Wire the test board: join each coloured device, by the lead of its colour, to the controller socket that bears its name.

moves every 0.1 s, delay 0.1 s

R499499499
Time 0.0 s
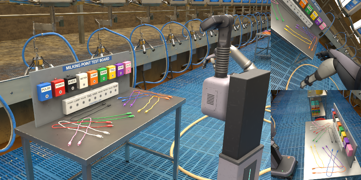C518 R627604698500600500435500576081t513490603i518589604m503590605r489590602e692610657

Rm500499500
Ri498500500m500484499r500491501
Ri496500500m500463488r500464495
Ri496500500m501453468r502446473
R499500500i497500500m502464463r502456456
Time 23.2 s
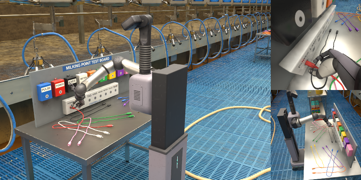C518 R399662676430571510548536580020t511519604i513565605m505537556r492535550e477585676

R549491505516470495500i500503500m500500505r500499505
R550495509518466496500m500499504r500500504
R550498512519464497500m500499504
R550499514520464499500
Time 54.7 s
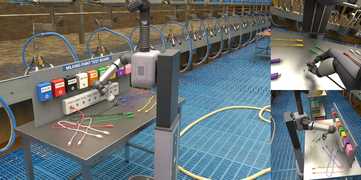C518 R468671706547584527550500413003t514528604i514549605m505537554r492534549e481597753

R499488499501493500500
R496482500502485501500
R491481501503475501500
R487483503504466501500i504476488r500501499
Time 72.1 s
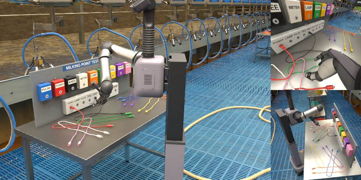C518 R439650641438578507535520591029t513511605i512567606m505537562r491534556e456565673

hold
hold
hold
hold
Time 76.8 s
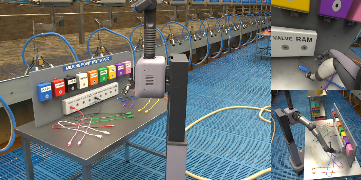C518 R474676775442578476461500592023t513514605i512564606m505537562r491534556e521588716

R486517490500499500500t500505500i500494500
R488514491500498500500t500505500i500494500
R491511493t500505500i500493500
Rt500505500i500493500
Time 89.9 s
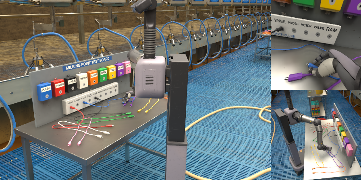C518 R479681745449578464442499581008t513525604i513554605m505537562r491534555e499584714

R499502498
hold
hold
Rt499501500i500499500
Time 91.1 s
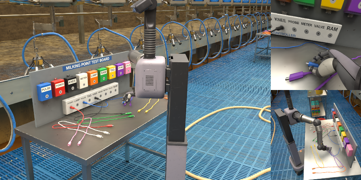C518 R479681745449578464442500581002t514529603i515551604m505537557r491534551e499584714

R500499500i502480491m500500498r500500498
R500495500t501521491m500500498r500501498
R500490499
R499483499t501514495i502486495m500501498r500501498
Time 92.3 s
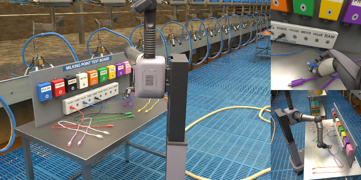C518 R479672745449578463442500581003t513528604i513551604m506538553r491536546e493578711

hold
R499500498
hold
hold
R499499499
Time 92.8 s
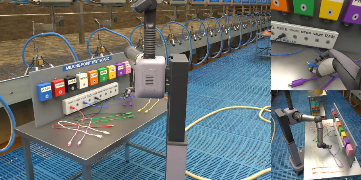C518 R479672745449578463442500581003t513529604i513551604m506538553r491536546e493578711

hold
hold
R497490495499504499500
R493481489499509499500
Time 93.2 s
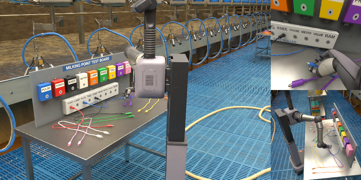C518 R479671745449578464443500582003t513529604i513551604m506538553r491536546e492577711

R483474477499517499500
R474472465500523499500
R466472455500527499500
R462474449500528499500
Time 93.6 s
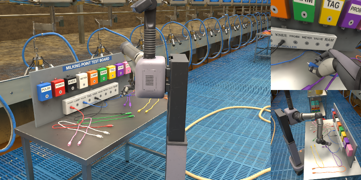C518 R472663737443578475461501592003t513529604i513551604m506538553r491536546e482563702

R460476446500529499500t502512496i502488497
R460477445500529499500t502515494i502486495
R460477444500529499500t502517494i503483494
R460477444500529499500t503519492i504481492
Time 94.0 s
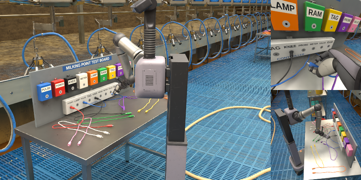C518 R456654719438579497496501600003t513529604i513551605m506538553r491536546e472548683

R459478444500528499500t503521491i504479491
R458479445499526499500t503522490i501478489
R457480445497523500500t506522491i496478489
R456482444496520502500t509522490e503488433
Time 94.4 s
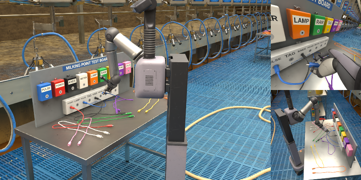C518 R441647700442580517529501596001t509530603i514550605m506538553r491536546e465540652

R454483444495518503500e506491461
R454485444494515503500t508521491i502480491e505494485
R453486445492513503500t507514495i500487495e501498497
R453487445492510503500t506510497i499491497e497504501
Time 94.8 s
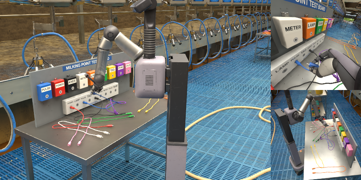C518 R424641680443579524548508587002t512529604i515550605m506538553r491536546e467538642

R452488445491507504500e493508500
R451488445491505505500
R450489446491503506500
R449490448491502506500
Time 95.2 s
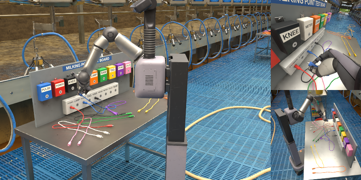C518 R406636661441578521555519581003t515529604i513551605m506538553r491536546e463542641

R448491450490502506500t502512496i502489496
R446491452490502507500t501510497
R445493461491503507500i502490497
R447495472492503506500t502513496i502487496
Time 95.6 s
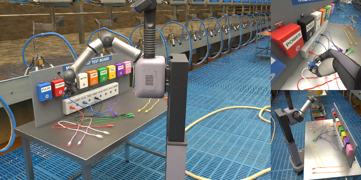C518 R387634643436576514555533577003t515529604i513551605m506538553r491536546e457553639

R457498488494504505500t502516494i502485494
R469499501497504503500t503518493i503482492
R483499506499503502500t502516494i503483493
Rt501510497i501490497
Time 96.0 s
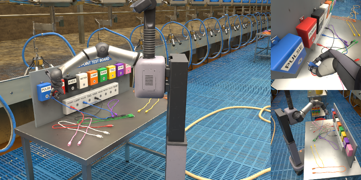C518 R372633639434574512557540572002t515529604i514551605m506538553r491536546e452565638

hold
hold
R501499500500500501500
hold
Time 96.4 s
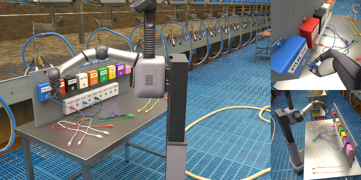C518 R371633639433573513558540571003t514529604i513552605m506538553r491536546e452565638

hold
hold
R498499500500498500500
R495500501500496500500
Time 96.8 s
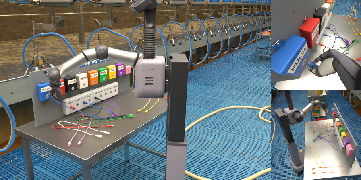C518 R370633640433573512557541572003t514529604i513552605m506538553r491536546e452565638

R494500503500496500500
R495500503
R497499503
R497498502
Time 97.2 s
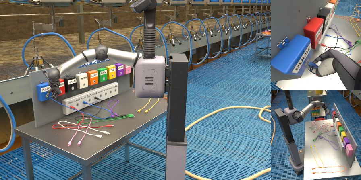C518 R368634641432573510554541573003t513529604i513552605m506538553r491536546e451566638

R497497502
R497497502t502512496i502486495
Rt503514495i503483494
R498498501t504517493i504481492
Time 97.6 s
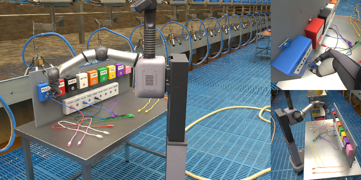C518 R368633641433573510555541573002t513530604i513552605m506538553r491536546e451567639

Rt504519492i504479490
Rt504520491i503476489
Rt504520491i502474487
Rt505520491i503475488
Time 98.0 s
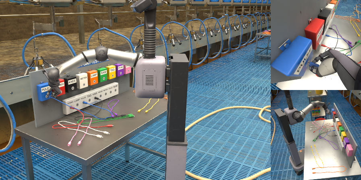C518 R368633641433573510555540573001t512531603i514552605m506538553r491536546e451567639

hold
R497498500
R496498500
R494497501
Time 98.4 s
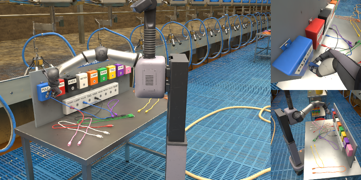C518 R367633641433573510555540573001t513531603i513552605m506538553r491536546e451568639

R492497501
R491497502
R491497502
hold
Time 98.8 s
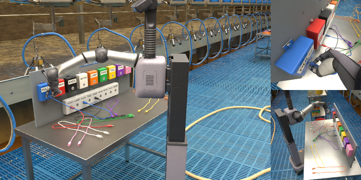C518 R367632641433574510555540573001t513532603i513553605m506538553r491536546e451570638

hold
R494498502
R497499501
R498500501
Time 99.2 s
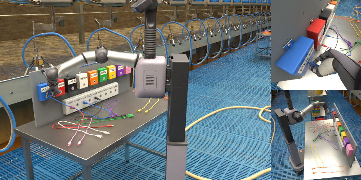C518 R367632641433574510555540573001t513532603i513553605m506538553r491536546e451570638

hold
R498499501
hold
hold
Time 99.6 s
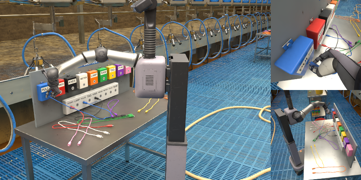C518 R367633641433573510555540573001t513532603i513553605m506538553r491536546e451569638

hold
R498499502t504518492
R498499504
R496498505
R494497505
R492497504
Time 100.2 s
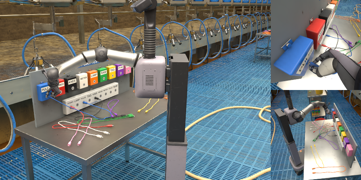C518 R367633641433573510555540573001t513531603i513552605m506538553r491536546e451569639

R492498504
hold
hold
R496500502
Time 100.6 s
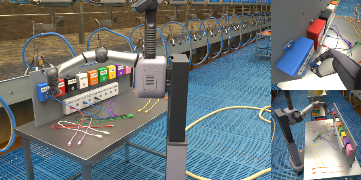C518 R367632642433574510555540573001t512531603i513553605m506538553r491536546e451570639

R499500502
R500500502
R499500502
hold
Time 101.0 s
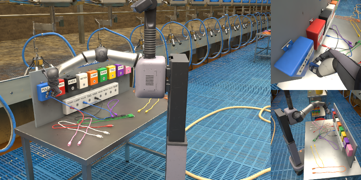C518 R367633642433573510555540573002t512531603i513552605m506538553r491536546e451568639

hold
R499499501t503510497i502487496
R500499500t500501500i500500501
R501499499t500499500i500502500
R502500498t500498500i500502500
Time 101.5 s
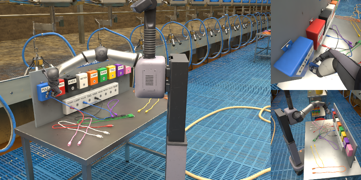C518 R367633642432573510554541573004t512530604i513554606m506538553r491536546e451568639

R507500495i500501499e503492496
R512500492500499500500
R515500491
R515501491500499500500
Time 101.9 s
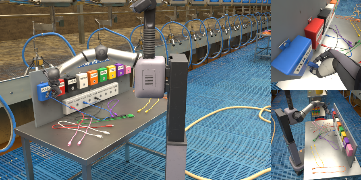C518 R369633640432573509554541574006t512528604i513555605m506538553r491536546e452564638

R510501494
R505500497t500497500i500499500m500499502r500499502
Rm500499505r500499504
Rt501497500m500499504r500500505
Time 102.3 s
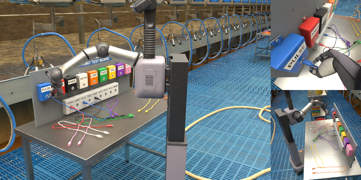C518 R372633638432573509553541574007t512527604i513555605m506537554r491535547e453562638

Rt501498501m500500506r500499505
Rr500499504
Rm500500504r500499504
R502499500t500499500
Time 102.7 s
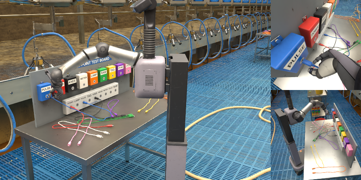C518 R372633638432573509554541574009t513524605i513555605m506536560r491534554e453562638

Rm500500502
R502498500
hold
hold
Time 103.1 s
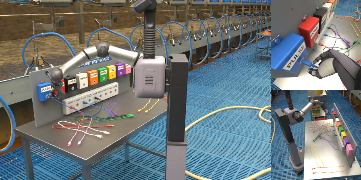C518 R373633638432573509554541574010t513523604i513555605m506536562r491534555e453561638

hold
R502500500t500504500i500497500
Rt500505500i500496500
hold
Rt500504500i500496500
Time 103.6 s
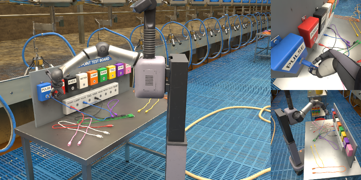C518 R373634638432573509554541574004t513527604i513552605m506536562r491534555e453561638

Rt500504500i500496500
R501499500t500504500i501496500
Rt500504500i501496500
Rt500502499i500498499
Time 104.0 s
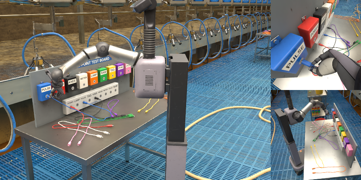C518 R373633639432573509554541574000t512531604i513548605m506536562r491534555e453561638

Rt500504498i500496498m500500498r500500499
Rt501504498m500500497r500500497
Rt501505499i501495499
Rm500500497
Rr500500498
hold
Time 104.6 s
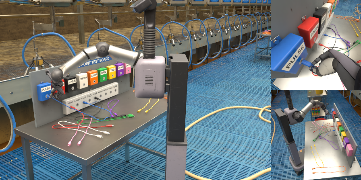C518 R373633639432573509554541574000t512531604i514548605m506537559r491534552e453561638

hold
R500499500t501508497i501493497m500500499r500501499
R499499500t501509497i501491497m500500498r500501498
R498499500t501509497m500500497
R497498500r500501498
R495498501t502511496i502489496m500500498r500501498
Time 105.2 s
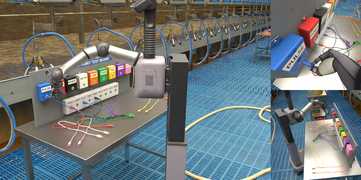C518 R373633639432573509554540574000t512532604i513547605m506537556r491535549e453561638

R493497502t502513496i502487495m500501498
R491497503t503514495i503485494
R489497504t503516494i503483493r500500499
R488497504t503518493i503481492m500500499
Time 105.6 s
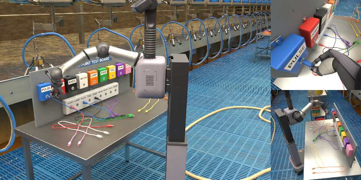C518 R372633638433574509554540574000t512533604i514548606m506538554r491536548e453563638

R488499505t503518492i503480491
hold
R491499504t502518492i502479490
R497501502
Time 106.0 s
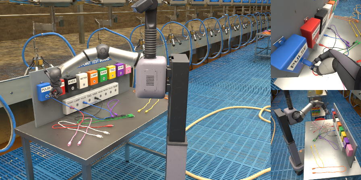C518 R371632639433574509554540574000t512535604i513549606m506538553r491536547e452564638

R503503501
R503503501
hold
hold
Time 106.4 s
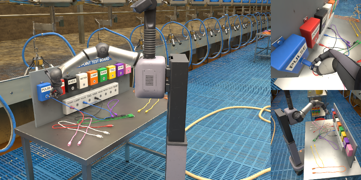C518 R372633639432573509554541574000t513534604i514548605m506538553r491536547e453562638

hold
R501500500t502515493i502482492m500500501
Rt501505497i501492496m500499504r500499503
R501500499t500493500i499505500m499501506r500498507
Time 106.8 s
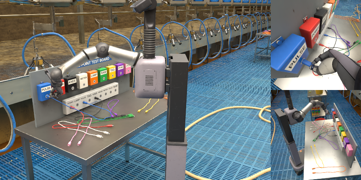C518 R372633639432573509554541574000t513533604i515547605m506537553r491536547e453562638

R503498499t499489500i498509500m499499508r500499506
R511494496500502499500t499489501i498510501r500499505
R521490496500505498500m500499503r500500503
R535492506500510497500t500498500i499502500m500500501
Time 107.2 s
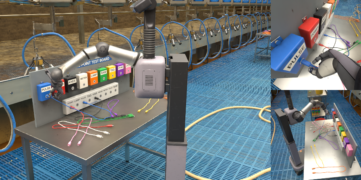C518 R375632638433574510556540573012t512522604i513557606m505536562r492534554e454559638

R548498520500514496500r500500501e514469509
R555506534499516495500e515469516
R554510540499516495500
R538509529499511496500
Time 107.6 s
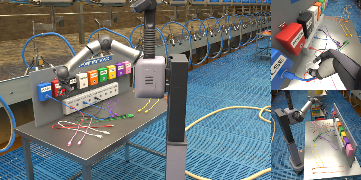C518 R391633646439577520568538563012t513522604i513557605m505536562r492534555e459548643

R519504515
hold
hold
hold
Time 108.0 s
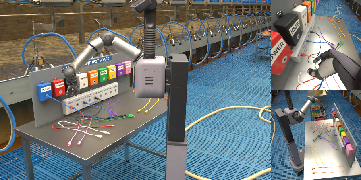C518 R398634652442578524573536558012t513522604i513557605m505536562r492534555e460546645

R519506517500506498500t500504500i500495500
R537512535499511496500
R550516549498515495500i500495500
R552517553498516495500t500503500i500495500e510490528
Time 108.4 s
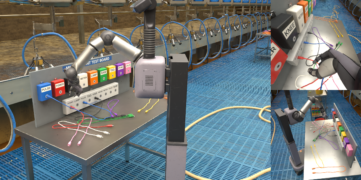C518 R406637660447580528579534551007t513525604i513553606m505536562r492534555e462544651

R551518554498517495500t500503500
R548518554498517495500i500498500
R547518555497516496500t500501500i501497499
R546518557497516496500t500507498i501491497m500500499r500500499
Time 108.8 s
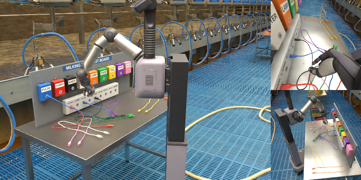C518 R424644680458584535589531533002t513528604i513549606m505536562r492534555e466542663

R545518558497516496500t500501500i500498499m500500501r500499500
R544518559497517496500t501506498i501494498m500500499r500500499e510509538
R542518560497517496500t501510496i502491496m500500497r500500497e511513538
R540519560497517496500t501512495i502489495m500500497
